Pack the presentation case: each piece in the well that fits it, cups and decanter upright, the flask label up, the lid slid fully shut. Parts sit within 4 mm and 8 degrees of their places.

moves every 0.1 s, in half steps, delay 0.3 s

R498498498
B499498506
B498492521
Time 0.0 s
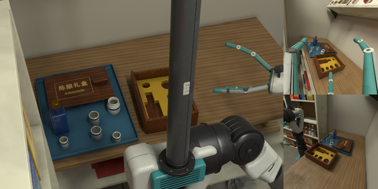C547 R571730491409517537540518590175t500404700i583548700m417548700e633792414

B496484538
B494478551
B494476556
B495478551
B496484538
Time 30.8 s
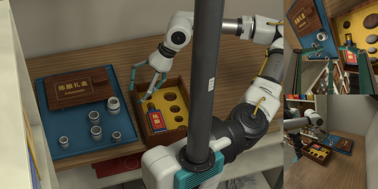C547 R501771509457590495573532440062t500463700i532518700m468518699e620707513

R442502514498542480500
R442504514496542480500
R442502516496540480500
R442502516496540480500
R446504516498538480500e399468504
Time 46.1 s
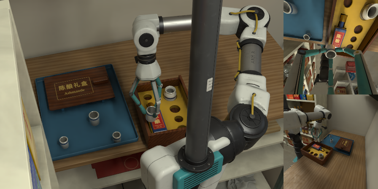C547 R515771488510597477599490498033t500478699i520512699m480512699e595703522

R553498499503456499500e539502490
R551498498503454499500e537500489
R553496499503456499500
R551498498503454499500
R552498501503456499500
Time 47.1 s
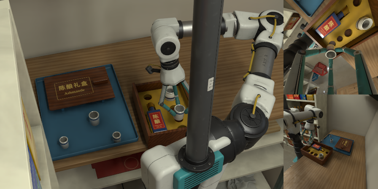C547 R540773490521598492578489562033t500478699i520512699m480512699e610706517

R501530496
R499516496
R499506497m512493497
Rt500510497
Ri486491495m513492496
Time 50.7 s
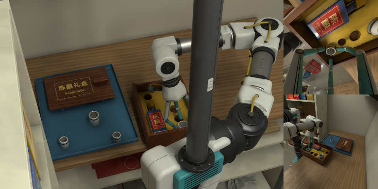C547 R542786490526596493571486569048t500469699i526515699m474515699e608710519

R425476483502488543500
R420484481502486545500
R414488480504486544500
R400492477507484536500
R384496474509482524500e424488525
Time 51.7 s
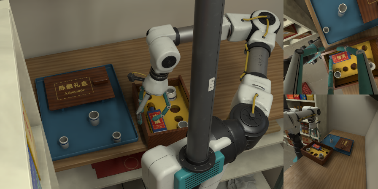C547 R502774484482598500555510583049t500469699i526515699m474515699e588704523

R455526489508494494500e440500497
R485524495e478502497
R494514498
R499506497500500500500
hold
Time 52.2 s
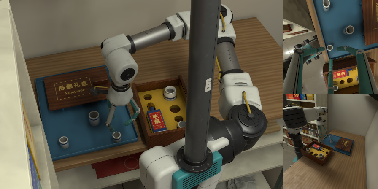C547 R482779481491599508546497589049t500469699i526515699m474515699e562702523

hold
hold
hold
R499510497i499500500m501500500
R499522497t500505499i494496499m506496499
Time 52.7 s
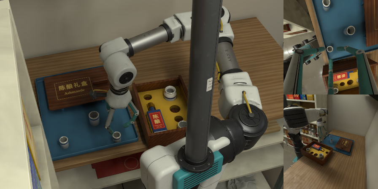C547 R482781481491599508546497589049t500469699i526515699m474515699e562702523

R499538497502498501500t500502500i499499500m501499500
R499544497t500502500i497498500m503498500
R499546496t500507499i491495498m509495498
R499540497t500501500i498499500m502499500
R501534496i503502501m497502501
R499526497
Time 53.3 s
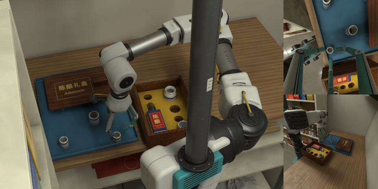C547 R482787481491599509546497589041t500472699i523513699m477513699e561706524

R499516496
hold
hold
R501498498
hold
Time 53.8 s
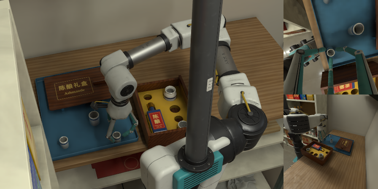C547 R482794481491599509546496589041t500473699i523513699m477513699e560710524

hold
hold
R499500497t500505500i496498500m504498500
Rt500510500
R499502497t500504500i496497500m504498500
Rt500504500i496497500m504498500
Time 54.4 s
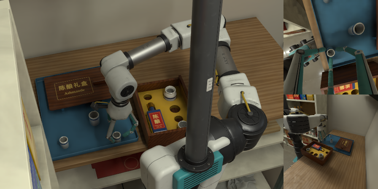C547 R482794481491599509546496589039t500474699i522513699m478513699e561710524

Ri496498500m504497500
R499494497i496498499m503498499
R499482497t500507497i490495496m509494496
R499462497t500512496i484491494m516491494
R501434498t500513496i484491494m517491494
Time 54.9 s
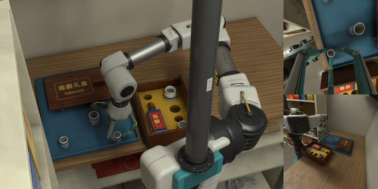C547 R482795481491599509546496589027t500481699i518510700m482510700e561710524

R505410497500502500500
R523398506501508498500t500511496m516492494e539446496
R549402517499516497500i485490494e566452497
R583432530499526497500t500511497
R607462540498532499500
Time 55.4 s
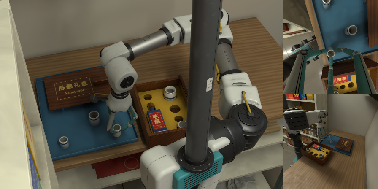C547 R483780481491599509547497588024t500483698i516510699m483510699e563702523

R622490545498538499500
R625496548497538497500e651514483
R626498546497538497500
R624498546497538497500
R624500544499540496500
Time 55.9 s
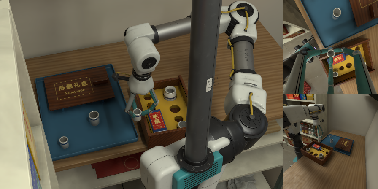C547 R506772490493599509567498574024t500483698i517509699m484510699e591700522

R620506545499538496500
R601526538499532496500
R579550529499524497500
R545556515499516497500
R521548507501508498500
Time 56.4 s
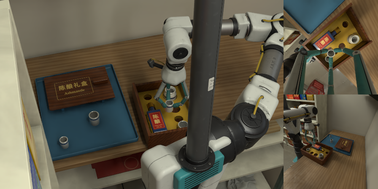C547 R534773500497600509585498552024t500483698i517509699m484510699e622707512

R503532499
R499518497
hold
hold
hold
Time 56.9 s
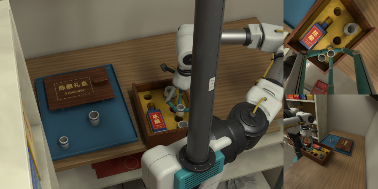C547 R540783503499600508589497546024t500483698i517509699m484510699e628712508

R497506495502500501500
R496514494
R496524494
R497528497e503502497
R499532497e506504496
R499530497e508508496
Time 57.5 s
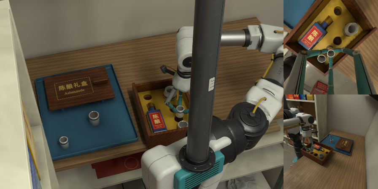C547 R540785503499600509589497546024t500483698i517509699m484510699e628713509

R499528497
R499524497
R499514497
hold
hold
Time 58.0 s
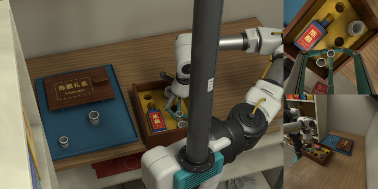C547 R540793503499600509589497546024t500483698i517509699m484510699e627714509

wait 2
R499500497t500508497i488493496m512493496
Rt500503499i496498499m504498499
Rt500499500i501500500m499500500
Rt500499500i501501500m499501500
Rt500498500i501501500m499501500
Rt500498500i502501500m498501500
R499496497t500494500i505503500m495503500
R499488497t500490501i508505500m492504500
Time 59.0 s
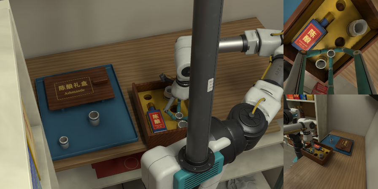C547 R539794503498600509589497546029t500481698i518510699m482511699e627715509

R499476497
R499460497t500495501
R495438496
R486420497501498503500
R456420498498492512500
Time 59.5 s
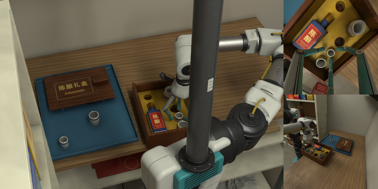C547 R540791503498600509589497546048t500470699i526515699m474515699e628714509

R425430498496488520500
R398452497493484527500e469488517
R384466499492482531500e464496520
R378478499494480532500e463500521
R376484498494480530500e449504525
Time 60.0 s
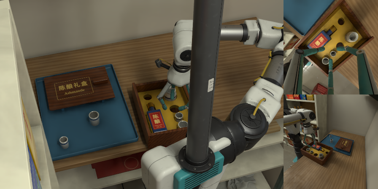C547 R528776503488599507585507552049t500469700i527516699m473515699e623709511

R374488498499482523500e432502532
R373490495502484518500e413498534
R372496493509486510500e391488535
R369500494514486503500
R368504491518488498500
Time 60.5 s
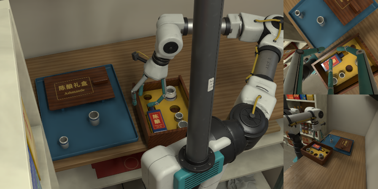C547 R499772503469595500574524563049t500469700i527516699m473515699e608708519

R370506492521488494500
R379508491521490494500
R393510492519492494500
R426518494512496496500e418488493
R459524497507498498500e455498495
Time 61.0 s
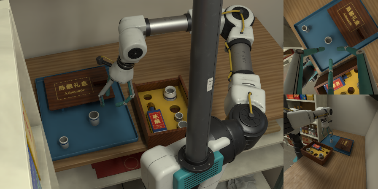C547 R470774503471595509568514572049t500469700i527516699m473515699e575703524

R486522497e485508499
R497516497
R499506497502500501500
R499500497
hold
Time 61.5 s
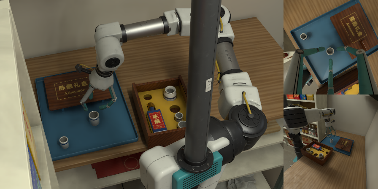C547 R460778503473595514566508574049t500469700i527516699m473515699e563703523

hold
R501512498
R500526500
R500542500
R500548500500498500500
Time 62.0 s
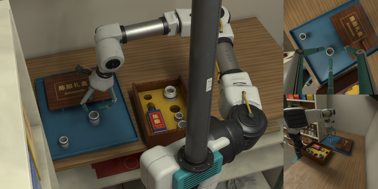C547 R460779503473595514566508574049t500469700i527516699m473515699e562703523

R501550496
R501546498
R499540496
R499530497
R499518496
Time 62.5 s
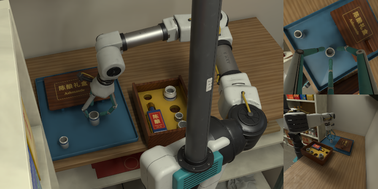C547 R460789503473595514566508575049t500469700i527516699m473515699e562709524

hold
hold
hold
R499498497t500503500i499499501m502499501
R499500497t500505500i494496501m506496501
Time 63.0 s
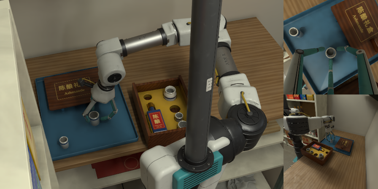C547 R460794503473595514566508575049t500469700i527516699m473515699e562711525

Rt500505500i496498500m504498500
Rt500505500i495497500m505497500
Rt500502499i496498499m504498499
R499496497t500506498i491495497m509495497
R499484497t500511497i485491495m515491495
R499466497t500514496i483490494m518490494
R501440498t500513496
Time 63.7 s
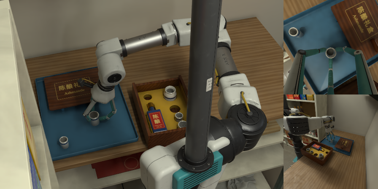C547 R460794503473595514566508575037t500475699i522512700m479512700e562711525

R503418497500502500500m516491495
R516400501500504500500i484489495e525448494
R535396503498508499500
R569422508499516497500
R597456512497524497500
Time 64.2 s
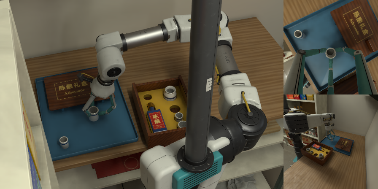C547 R460783503472595514566508575033t500477698i520512699m480511699e564705524

R616482518497528497500
R623492518497528497500
R625496517497528495500
R623498516497528495500
R623498518497530495500e616506474
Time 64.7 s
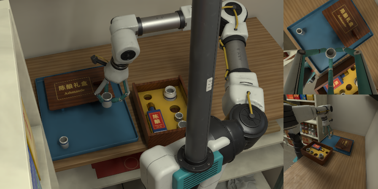C547 R479771506475596516577509564033t500477698i520512699m480511699e583700523

R621498517497530495500e620508469
R623498518497530495500
R623498518497528495500
R623500518496528494500
R617506516497528497500t500511497i484488494m516490494
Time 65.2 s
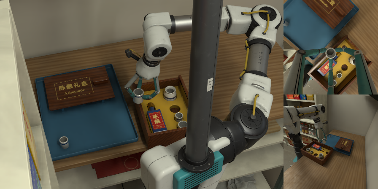C547 R507771511482596519589508545033t500477698i520512699m480511699e609702517

R597528514497524497500
R573550510499518497500
R540556505499510496500
R517546499
R501528496
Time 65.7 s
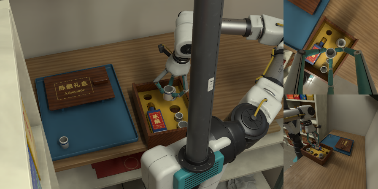C547 R533774515487597520596507526033t500477698i520511699m480511699e631710506

R499516497
R499506497
hold
hold
hold
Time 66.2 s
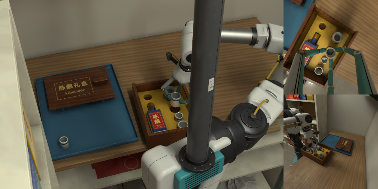C547 R537782516489597520597506523033t500477698i520511699m480511699e633712505

R499504496503500503500
R499510496505500504500
R499520496505500504500
R499528496
R499532497e508506494
R499532497
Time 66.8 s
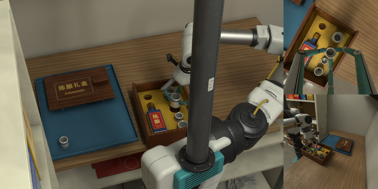C547 R537784515488597522597507523033t500477698i520511699m480511699e634713504

R499528497
R499522496
R499514496
hold
hold
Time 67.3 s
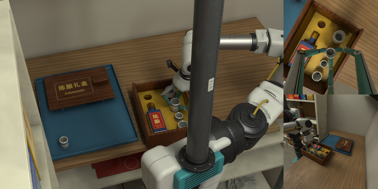C547 R537791515488597522597507523033t500477698i520511699m480511699e634714504

hold
R499498497t500509498i488491496m512492496
Rt500503499i496497499m504497499
Rt500499500i501500500m499500500
R499498497t500499500i501501500m499501500
Rt500499500i501501500m499501500
Rt500498500i502501500m498501500
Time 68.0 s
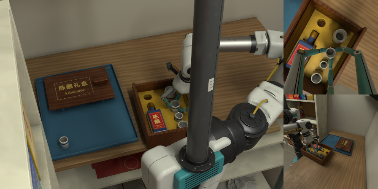C547 R537793515487597522597507523036t500475699i521512699m479511699e634715504

R499494497t500496500i503502500m497502500
R499488497t500497500
R499474497i503502500m497502500
R499460497t500499500
R491436495499500502500
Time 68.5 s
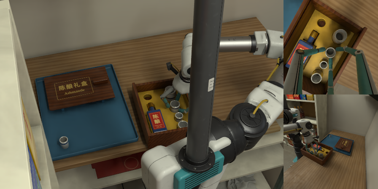C547 R537792515487597522597507523044t500471699i525514699m476514699e634715504

R477420488496498505500t500499501m499501500
R444428477490496511500
R413448464484492516500e461478529
R390472457480490521500e444482536
R381482454480490523500e444488536
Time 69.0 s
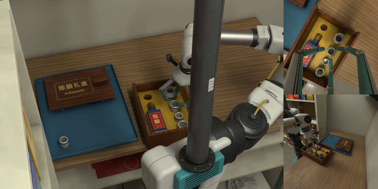C547 R533779514484597520597511524049t500469700i527515699m474515699e632711505

R381488452479490525500
R381490452479490525500
R379492453480490523500
R377492450483492520500e421504535
R376494450487494515500
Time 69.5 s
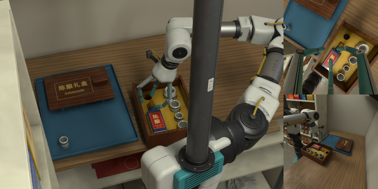C547 R507775503468595504591530528049t500469700i527515699m473515699e617708515

R376496448493496508500
R374500447498496499500
R372502447504498493500e344470519
R371502444508500488500
R371502444511502485500
